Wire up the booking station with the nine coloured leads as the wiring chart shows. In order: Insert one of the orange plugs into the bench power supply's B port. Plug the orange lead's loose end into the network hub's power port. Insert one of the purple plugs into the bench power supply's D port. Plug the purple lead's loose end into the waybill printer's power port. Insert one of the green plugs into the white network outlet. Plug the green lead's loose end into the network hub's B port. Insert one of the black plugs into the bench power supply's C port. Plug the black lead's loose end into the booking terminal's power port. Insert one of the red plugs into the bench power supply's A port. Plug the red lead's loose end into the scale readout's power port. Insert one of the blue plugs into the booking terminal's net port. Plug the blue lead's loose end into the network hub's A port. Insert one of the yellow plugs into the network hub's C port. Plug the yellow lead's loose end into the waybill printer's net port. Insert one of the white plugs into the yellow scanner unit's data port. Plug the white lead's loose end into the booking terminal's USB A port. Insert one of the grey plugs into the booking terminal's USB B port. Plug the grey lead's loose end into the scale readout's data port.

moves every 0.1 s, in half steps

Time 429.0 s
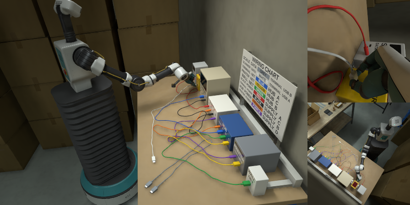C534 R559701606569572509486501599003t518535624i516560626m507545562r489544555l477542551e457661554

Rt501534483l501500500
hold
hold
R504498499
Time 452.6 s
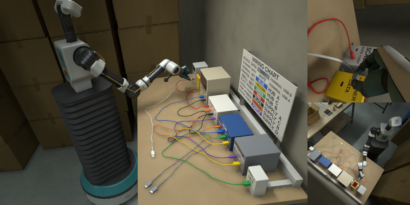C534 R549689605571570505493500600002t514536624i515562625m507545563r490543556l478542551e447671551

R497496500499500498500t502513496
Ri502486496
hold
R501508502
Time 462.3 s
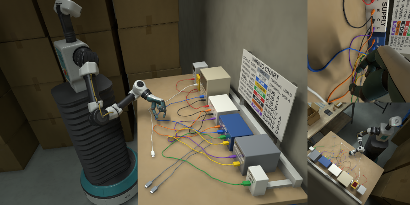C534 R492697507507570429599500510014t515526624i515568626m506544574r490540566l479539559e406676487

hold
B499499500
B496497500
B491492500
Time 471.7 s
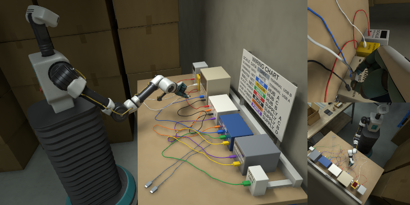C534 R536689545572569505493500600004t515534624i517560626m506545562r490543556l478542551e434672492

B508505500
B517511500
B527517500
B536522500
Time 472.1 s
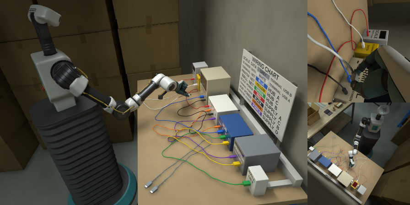C534 R539688551572569505493500600004t515534624i517560626m506545562r490543556l478542551e437672499

Rt504515496i501485495 B541526500
B543527501
B541526501
B536523500
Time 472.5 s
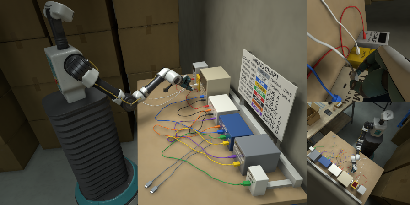C534 R548689572572570505493501600004t517534625i516561626m506545562r490543556l478542551e445672518

Rt500515495 B529518500
B520512500
B510506500
hold
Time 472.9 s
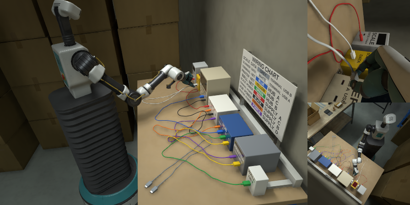C534 R552689582572570505493501600004t516534625i516561626m506545562r490543556l478542551e449673527

hold
hold
hold
hold
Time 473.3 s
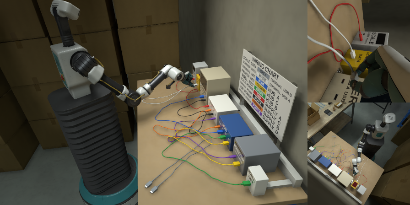C534 R552689581572569505493500600004t516534625i516561626m506545562r490543556l478542551e450672527

hold
hold
hold
hold
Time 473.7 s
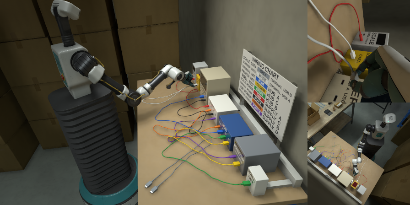C534 R552689581572569505493500600004t516534625i516561626m506545562r490543556l478542551e450672527

hold
hold
hold
hold
Rt500514495
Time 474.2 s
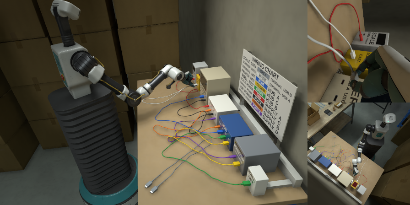C534 R552689581572569505493500600004t516534625i516561626m506545562r490543556l478542551e450672527

hold
hold
hold
hold
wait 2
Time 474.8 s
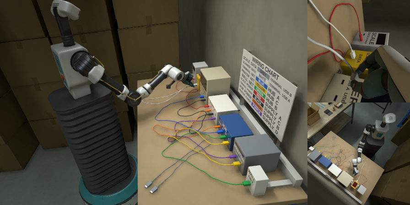C534 R552689581572569505493500600004t515534624i516561626m506545562r490543556l478542551e450672527

R504514502
R511532504500500503500
R518548506
R522548508
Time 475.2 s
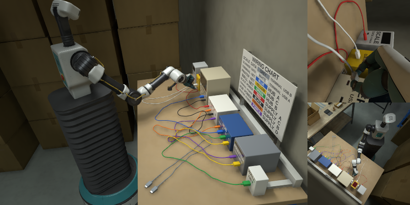C534 R554695582571570505493501600004t515534624i516561626m506545562r490543556l478542551e451671528

R521538507501498502500
R518518504t501517494i503481493m500500501
R510504500500500500500t501520493i504479492
Rt500514496i502484495
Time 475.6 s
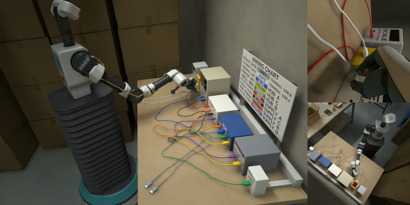C534 R558701583570571506492500600003t515534624i516560626m506545563r490543556l478542551e454668530

hold
R496496501t503514495
Rt503515495
hold
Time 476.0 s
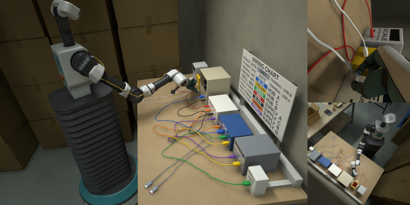C534 R558701583570571505492500600004t514534624i515560626m506545563r490543556l478542551e454668530

hold
R500496503502502499500
R502498503504504499500
R505498503
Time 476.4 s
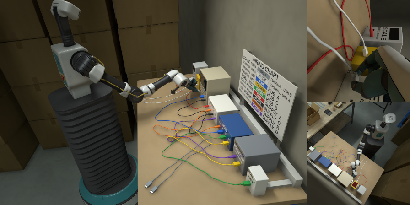C534 R559702583570571505494498600004t514534624i515560626m506545563r490543556l478542551e454668530

R504496502
R506494501
R506496501
R508496501t502518494i503482493
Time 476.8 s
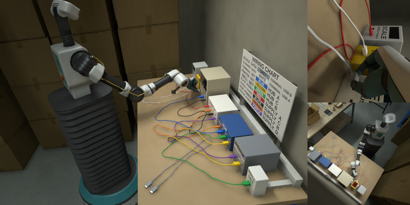C534 R560702583570571506494498600004t515534624i515560626m506545563r490543556l478542551e455667531

R510496500t502521493i504479492
R510494500500500497500t502524491i504477490
Rt501527489i504474488
Rt501529487i503472486
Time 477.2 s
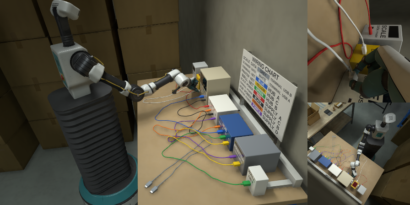C534 R561701583571570506494498600003t518534625i521559626m506545563r490543556l478542551e456666531

Rt500531486i500471485
Rt500530487
Rt501529487
hold
R502496499
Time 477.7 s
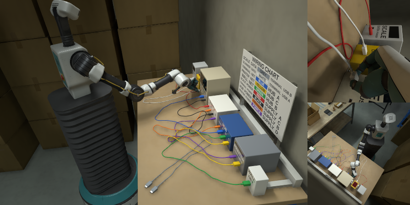C534 R561701583571570506494498600003t517534624i516560626m506545563r490543556l478542551e455666531

R499496498
R496498498
R494498499
hold
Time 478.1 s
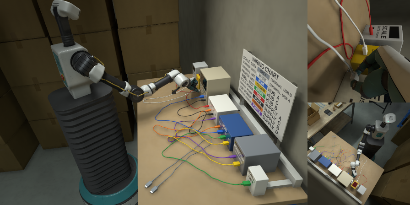C534 R560702583571570506494498600003t515534624i516560626m506545563r490543556l478542551e455667531

R496496501t502526489i504473488
Rt501518494i502481493m500500499
Rt501514496i502486495
Ri502485495
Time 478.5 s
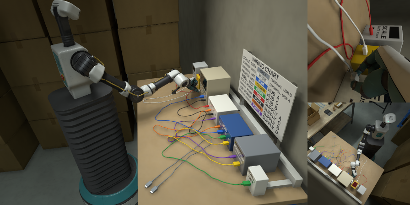C534 R560702583571570506494498600004t515533625i516560626m507545562r490543556l478542551e455667531

hold
hold
R496498501
hold
hold
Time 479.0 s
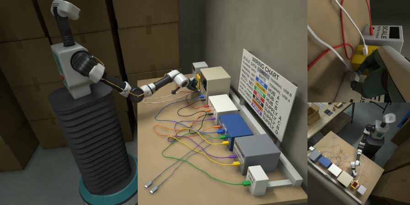C534 R560702583571570506494498600004t514533625i515560626m507545562r490543556l478542551e454668531

R497498500
hold
R500496500
R503496500
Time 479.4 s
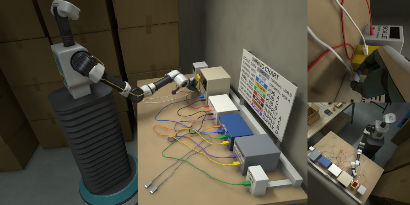C534 R560702583571570506494498600004t515533625i515560626m507545562r490543556l478542551e454667531

R506496501
R506494501t502519494i503483494m500500501
R507494499t502522492i504480492
Rt501524490i504477490
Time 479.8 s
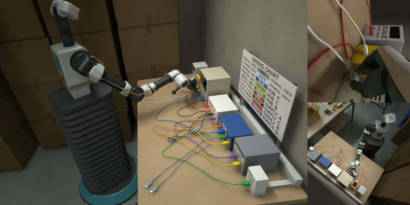C534 R561702583571570506494498600004t516534625i516560626m507545563r490543556l478542551e455666531

Rt501526489i504474488
R503496500t501529487i502472486
Rt501530487i501471486
hold
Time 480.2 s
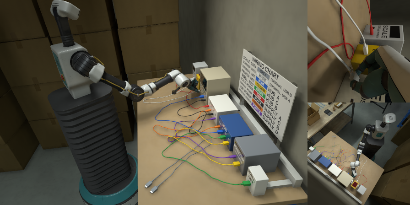C534 R561702583571571506494498600003t516534624i516559626m507545563r490543556l478542551e455666531

hold
hold
R502494499
R500492500t503535483i506467483
